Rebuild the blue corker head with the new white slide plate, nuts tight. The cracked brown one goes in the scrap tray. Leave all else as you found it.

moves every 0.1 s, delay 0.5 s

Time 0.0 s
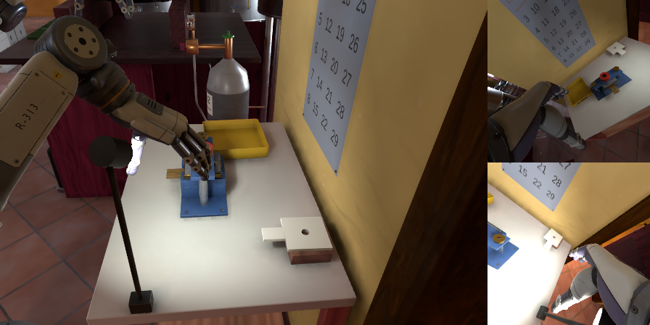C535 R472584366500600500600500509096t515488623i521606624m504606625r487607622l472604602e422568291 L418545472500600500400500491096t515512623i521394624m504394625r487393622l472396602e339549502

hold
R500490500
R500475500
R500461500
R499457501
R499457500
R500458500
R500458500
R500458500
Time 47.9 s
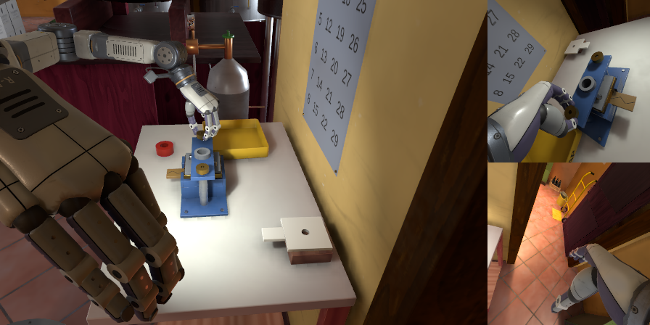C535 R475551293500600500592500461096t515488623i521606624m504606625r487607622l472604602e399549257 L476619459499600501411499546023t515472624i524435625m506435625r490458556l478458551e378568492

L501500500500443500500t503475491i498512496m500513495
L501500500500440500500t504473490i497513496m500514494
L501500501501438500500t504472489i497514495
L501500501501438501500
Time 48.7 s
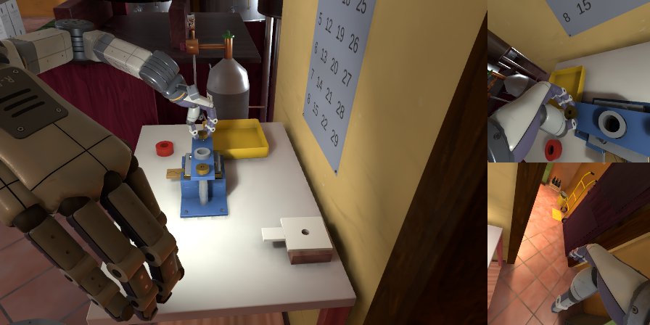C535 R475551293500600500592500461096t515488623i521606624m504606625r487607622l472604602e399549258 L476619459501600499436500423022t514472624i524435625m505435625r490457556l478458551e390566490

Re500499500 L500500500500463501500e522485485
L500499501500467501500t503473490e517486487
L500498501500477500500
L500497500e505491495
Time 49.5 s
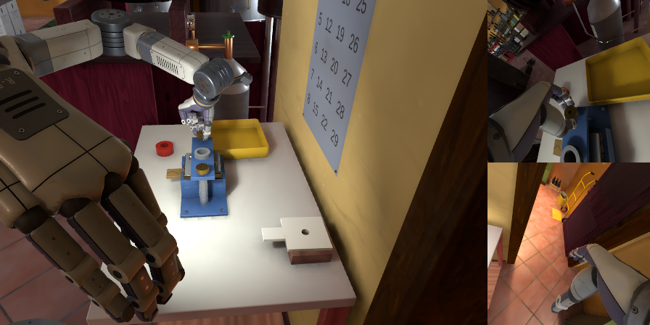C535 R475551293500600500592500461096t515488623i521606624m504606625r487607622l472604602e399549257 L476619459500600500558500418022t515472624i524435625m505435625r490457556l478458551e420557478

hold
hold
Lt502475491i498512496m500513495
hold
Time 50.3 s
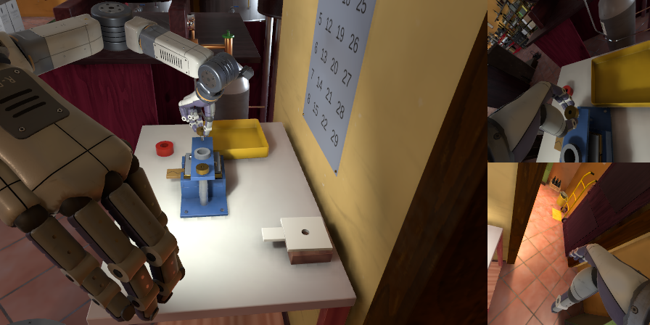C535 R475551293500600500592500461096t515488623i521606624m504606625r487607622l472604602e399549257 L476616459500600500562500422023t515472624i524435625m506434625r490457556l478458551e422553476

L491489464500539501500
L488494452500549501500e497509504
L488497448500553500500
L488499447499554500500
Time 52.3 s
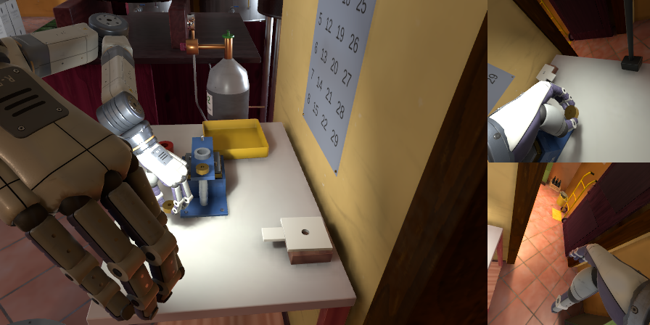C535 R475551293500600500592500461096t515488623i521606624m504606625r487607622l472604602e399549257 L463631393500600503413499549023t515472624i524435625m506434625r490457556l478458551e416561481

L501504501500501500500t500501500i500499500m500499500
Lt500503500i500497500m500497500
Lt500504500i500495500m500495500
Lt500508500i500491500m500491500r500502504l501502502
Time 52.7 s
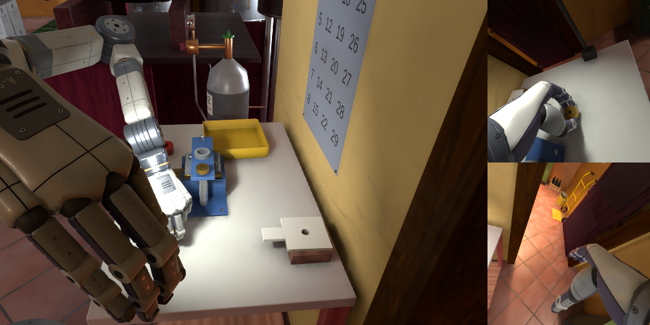C535 R475551293500600500592500461096t515488623i521606624m504606625r487607622l472604602e399549257 L462645389501600502444499583023t515472624i524435625m506434625r490457556l478458551e419563479

L500500500t500506500i500493500m500494500r500501504l501503503
Li499497501r500502507l500501504
L500494500500501500500t500500501l500501503
L500485500500504500500r500500504
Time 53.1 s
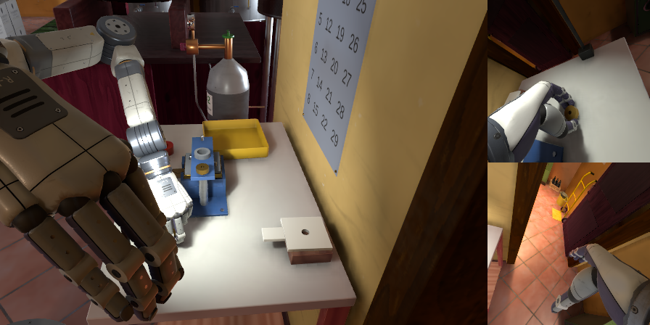C535 R475551293500600500592500461096t515488623i521606624m504606625r487607622l472604602e399549257 L463646389501600502445499584028t515475624i524432625m506432625r490457556l478458551e420563478

L501478502500510500500r500500502l500500502
L502477504500519500500r500500502l500500502
L503477505500526501500r500500502
L504478505500530501500l500500502
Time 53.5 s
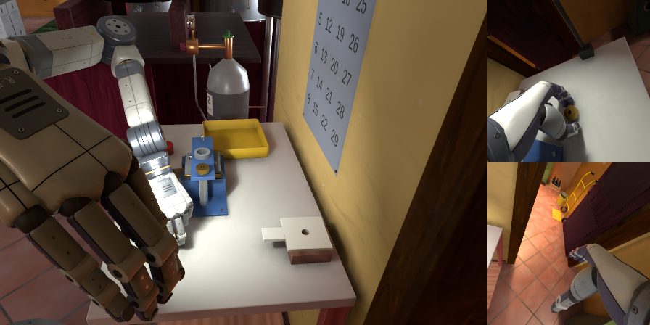C535 R475551293500600500592500461096t515488623i521606624m504606625r487607622l472604602e399549257 L463647390501600502445499584041t515481624i524425625m506425625r490459561l479460555e420563478

L505475507500535501500
L507472510500540500500l501500502
L508467512499545500500
L509464514499551501500e524488481
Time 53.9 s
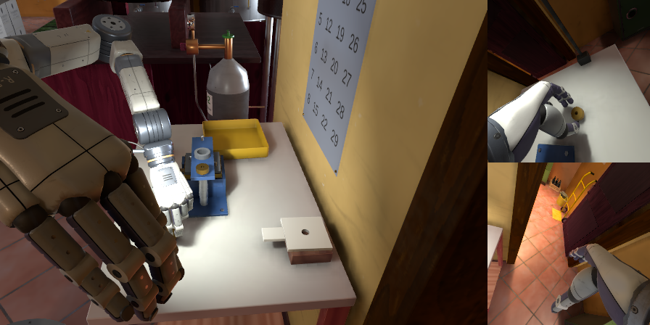C535 R475551293500600500592500461096t515488623i521606624m504606625r487607622l472604602e399549257 L463639391501600502460499592040t515480625i523426626m506425625r490460565l478461557e417562480

L511463517500555501500e530485475
L513465520500557501500e533483470
L516470524501558501500e533486467
L519480530501558501500e530488467
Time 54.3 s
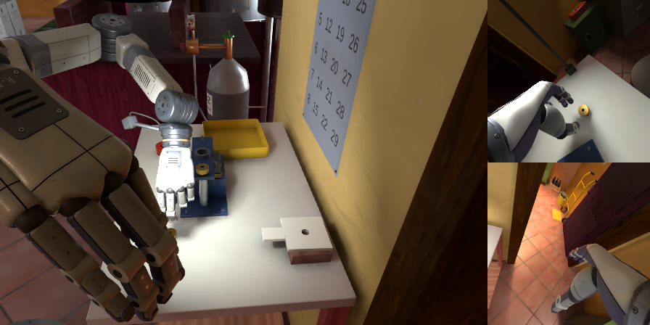C535 R475551293500600500592500461096t515488623i521606624m504606625r487607622l472604602e399549257 L465629394502600501506499600040t515480625i523426626m506425625r490459566l479461559e419561479

L522491535502557501500e526492469
L523500537502557500500e522494472
L521506533502552500500e516496478
L515510524502540500500e510497485
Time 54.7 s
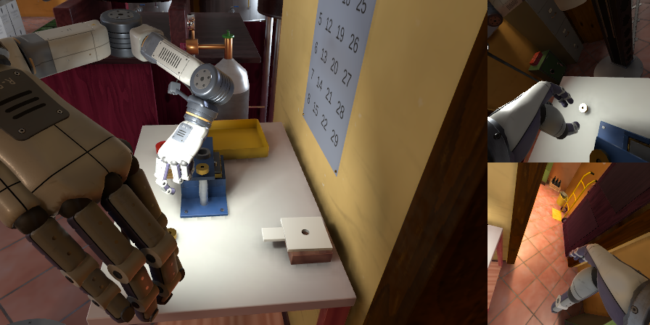C535 R475551293500600500592500461096t515488623i521606624m504606625r487607622l472604602e399549257 L469615401501600499570500571040t515480625i523426626m506425625r490459566l479461560e428556471

L509510514502526500500e506499491
L504508507502514500500e503502496
Le502503498
hold
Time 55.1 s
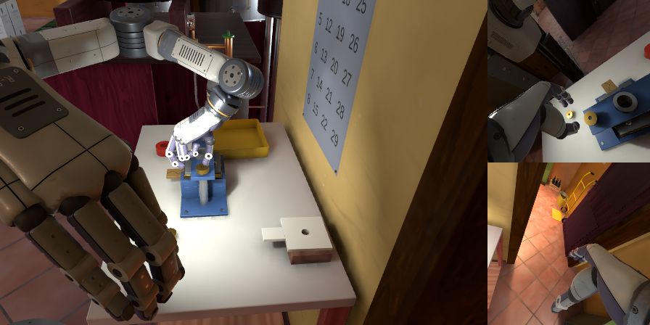C535 R475551293500600500592500461096t515488623i521606624m504606625r487607622l472604602e399549258 L477611413500600498600500505040t515480625i523426626m506425625r490459566l479461560e439553460

hold
hold
hold
hold
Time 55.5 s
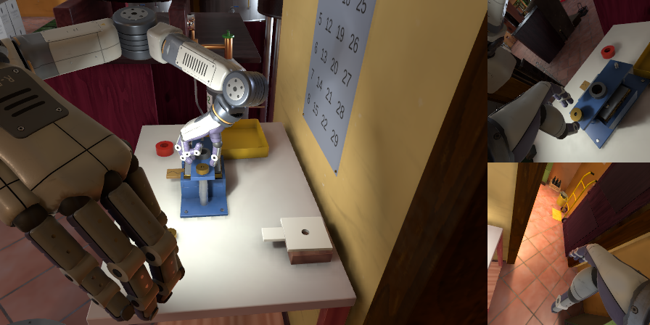C535 R475551293500600500592500461096t515488623i521606624m504606625r487607622l472604602e399549258 L480614419499600500596501473040t515480625i523426626m506425625r490459566l479461560e442552456

L500506500
L500512500500500499500
L500515500
L500512500t500493500i500508500m500506500
L501507499t500487500i500513500m500512500
Li500507500m500512500
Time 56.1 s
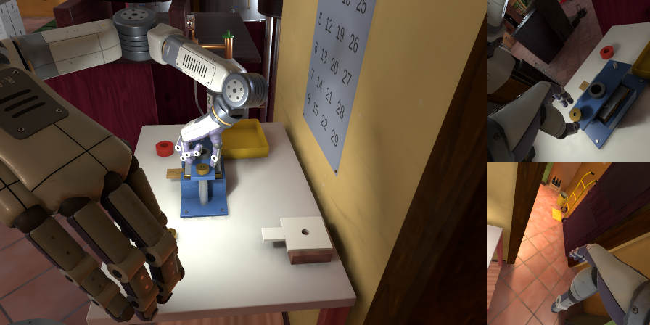C535 R475551293500600500592500461096t515488623i521606624m504606625r487607622l472604602e399549257 L480615419499600500596501472040t515480625i523426626m506425625r490459566l479461560e442553456

Lt500494499i500502499m500505499
L500501500t501492497i499508497m500503498
Lt502478492i498516495m500509495r500500498l500500498
Lt503473490i498518495m500512495r500500497
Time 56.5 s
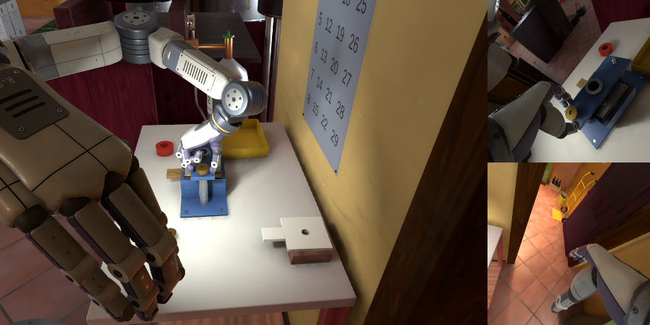C535 R475551293500600500592500461096t515488623i521606624m504606625r487607622l472604602e399549257 L480620419500600500596500472033t515477625i523430626m506428625r490459566l479461560e442554456

Lt503472490m500512495l501500497
L500499500500498500500t503471489i497518494m500512495r500500497l501500497
L500500500500486500500m500513495r500500497
L500500500500472500500t503470488i496518494l500500498e495499507
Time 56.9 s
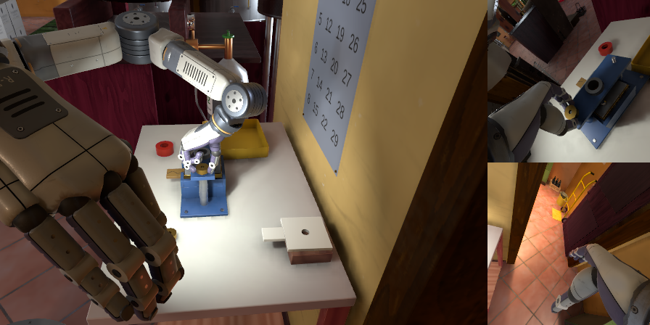C535 R475551293500600500592500461096t515488623i521606624m504606625r487607622l472604602e399549258 L480620419500600500596500472025t515473625i524433626m506433625r490459566l479461560e442555456

L500499500500463500500t504469488r499500497l500500498
L500499500499460500500t505467486i496519493m499514494l500500498
L500500500499460500500t506466486i497520493m499515494r500499497l500499498
L500500500499463500500t506466485l500499498
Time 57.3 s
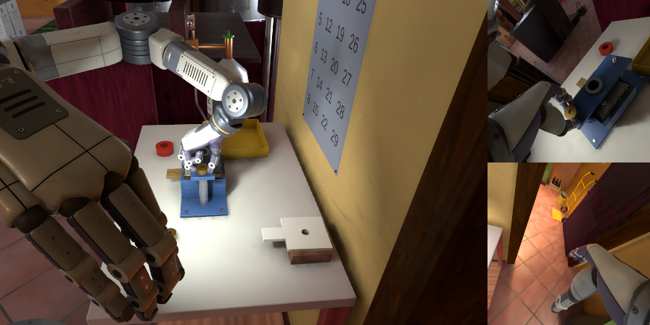C535 R475551293500600500592500461096t515488623i521606624m504606625r487607622l472604602e399549257 L480620419500600500597500474022t515472624i525434626m506434625r491459562l480461556e442555456

L500499499500475500500i497521493r500499498
hold
Lm500515493r499499499l500499499
Lt507465485
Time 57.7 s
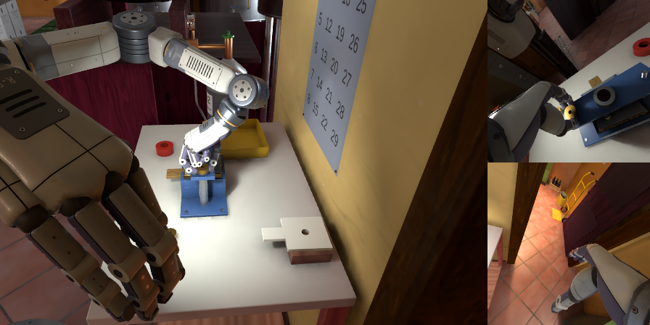C535 R475551293500600500592500461096t515488623i521606624m504606625r487607622l472604602e399549258 L480620419500600500598500522022t514471624i524434626m506434625r490460559l479461554e439555460

Lt506467486r500499499
L499500500500488500500t503482494i497510497m499508497
L500500500500466499500t499500500i499500500m499500500r500501500l500501500e480502521
L500500500500447499500t499499500i500501500
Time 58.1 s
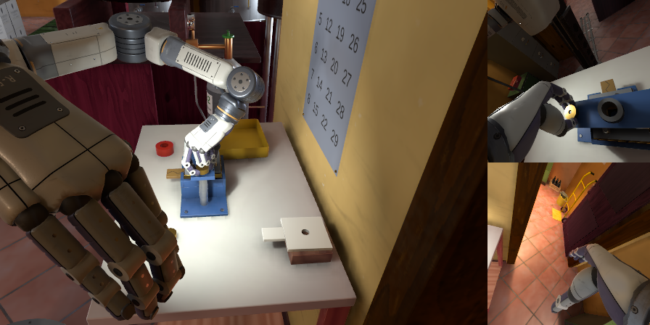C535 R475551293500600500592500461096t515488623i521606624m504606625r487607622l472604602e399549258 L480620419500600500587500549021t514471624i526435626m506435625r490459557l479460552e435557465

L500500500500440499500
L500500501499438500500t502492499i497505499m501501500r500501509l501501508
L500500501499438500500t505485497i497507498m501504499r500501507l501501506
L499500501499440500500t506480494i497510497m500507497r500499503l501500502
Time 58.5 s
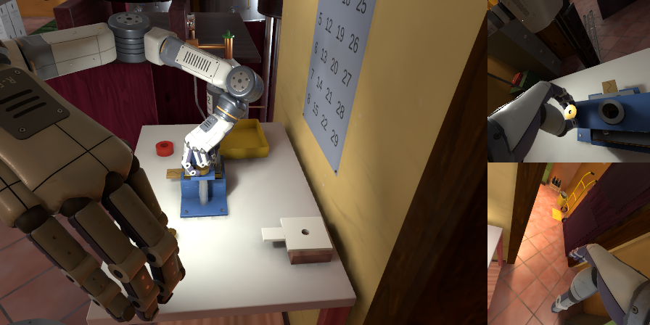C535 R475551293500600500592500461096t515488623i521606624m504606625r487607622l472604602e399549258 L480620419500600500582500557022t515472624i526435626m506435625r490458556l478459551e435557465

L499500500500443500500r500500497
L499500500500447499500t505483495m500506498r500500497e465510515
L499499499500451499500r500500497l500499498
L499499499500454499500t505482495r500499497l500499498
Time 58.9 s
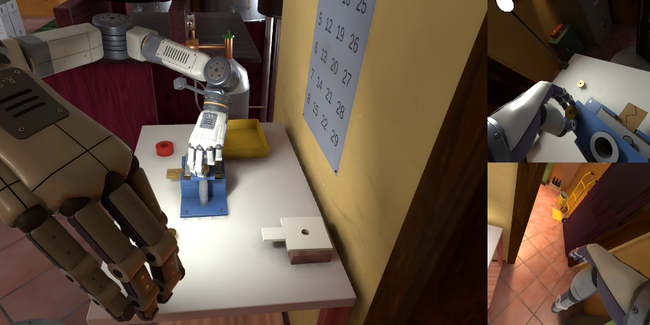C535 R475551293500600500592500461096t515488623i521606624m504606625r487607622l472604602e399549257 L480620419500600501518499598024t512473625i525434626m506434625r490460561l479461555e420560478

L499500499500455500500l500499498
L499500499501455500500
L499499499501454500500t506482495r500499498l500499498
L500499499501452500500
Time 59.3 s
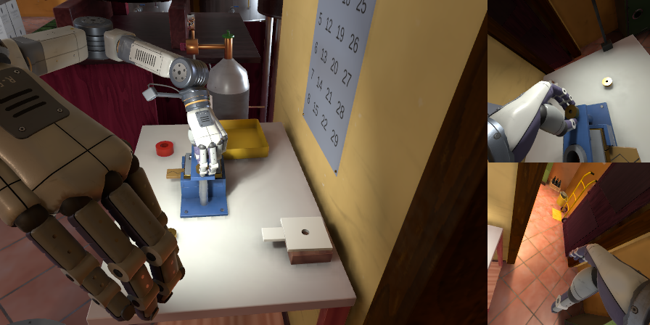C535 R475551293500600500592500461096t515488623i521606624m504606625r487607622l472604602e399549258 L480620419500600500447500585022t513472624i525434626m506435624r490460560l479460555e404563486

L500499499501449499500
L500499498501446499500t506483496i498509498r499499499
Re499500500 L500499498501441500500e551488473
L501499498501439500500
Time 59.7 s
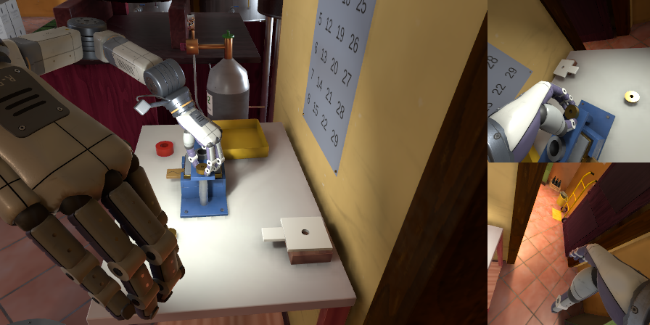C535 R475551293500600500592500461096t515488623i521606624m504606625r487607622l472604602e399549258 L480620419499600500409499541022t512472624i525434626m506435625r490459558l478459552e399564488

L501499499502438500500t506485496m499505498
L501500499502438500500t506487497i498508498m499504499
L502499499502437501500t506488497i499507498m500503499e545491457
L502499499501437501500t505489497m500502499
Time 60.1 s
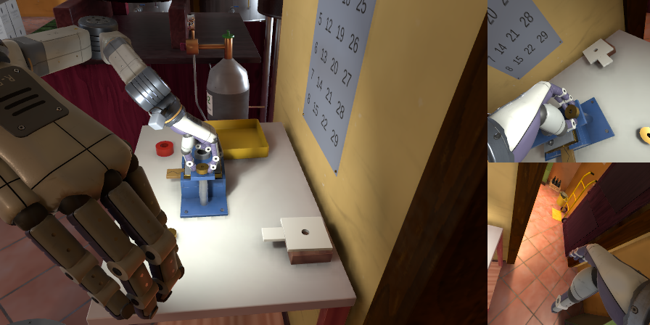C535 R474551293500600500592500461096t515488623i521606624m504606625r487607622l472604602e399549258 L479620419500600499403499474022t513472624i525434626m506435625r490458556l478458551e408563485

L502500499501437501500t505490497i499506498e530493464
L502500500501446500500t503494499i499504499m500501500e521490472
L502499500502467501500t501499500i500501500e512486482
L502499501501496501500t500502500i500498500m500499500e502487495
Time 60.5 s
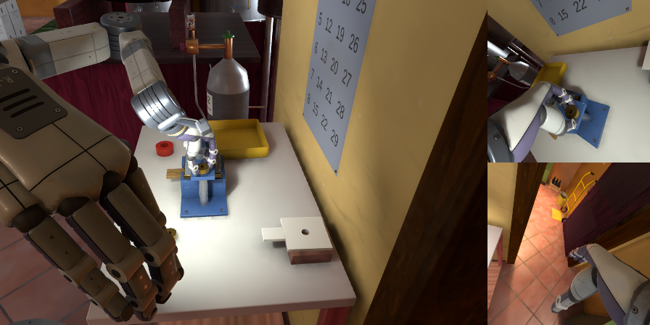C535 R474551293500600500592500461096t515488623i521606624m504606625r487607622l472604602e399549258 L479620419500600499452499412023t514472625i524434626m505435625r489457556l478458551e428558472

L501499501501527500500t501504500i500496500m500496500
L501499501500549500500t501508500i499492500m500492500r500501501l500501501e485496519
L500500500501559500500t501507500i499494500m500491500r501503503l500500503
L500500500501562500500t501503500i499497499m501496500r500502506l501502505
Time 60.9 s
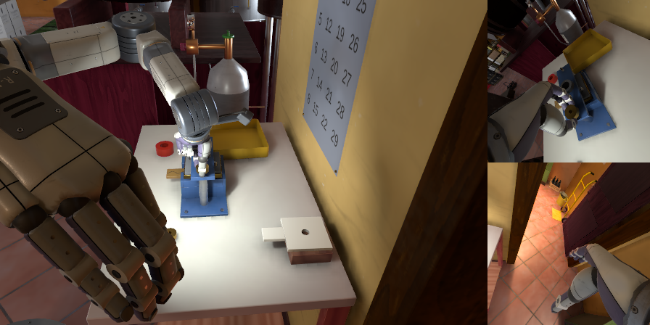C535 R475551293500600500592500461096t515488623i521606624m504606625r487607622l472604602e399549257 L479620419501600499525499403024t514473625i524433626m506435625r489457556l478458551e439555460

L500500501501562500500r500501504l501501503
L500500501500561500500i500501500r500500503l501502505
L500500501500561500500i500501500m500501500r500500502
L500500500500561500500r500500502
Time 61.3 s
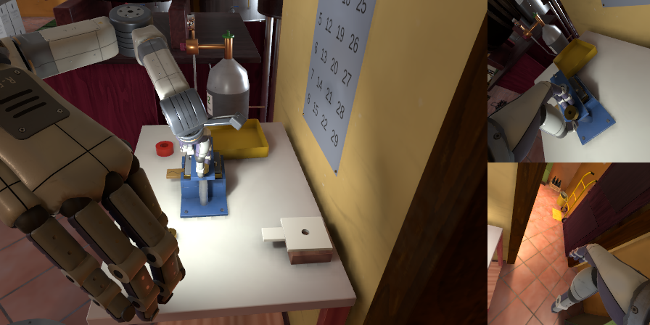C535 R475551293500600500592500461096t515488623i521606624m504606625r487607622l472604602e399549258 L480620419500600499489499401035t514478625i524427626m506429625r490458556l478459551e438552461

L500499501500560500500r500500502l500500502
L500500501499557500500r500500502
L501500501499552499500r500500502
L501500501499548499500r500500502
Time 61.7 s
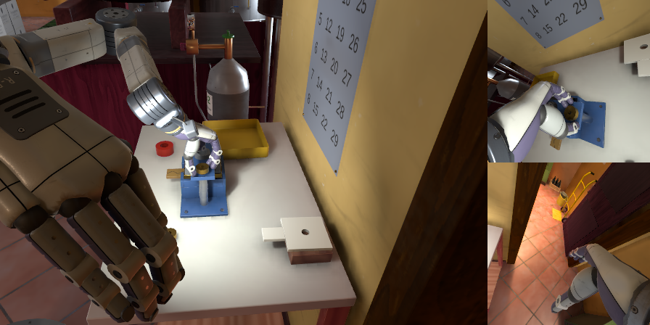C535 R475551293500600500592500461096t515488623i521606624m504606625r487607622l472604602e399549257 L480620419499600500420499440038t515480625i524426626m506427625r490460562l479461557e424556475

L501500501499546500500
L501500501499545500500
L501500501499546500500
L501500501500547500500
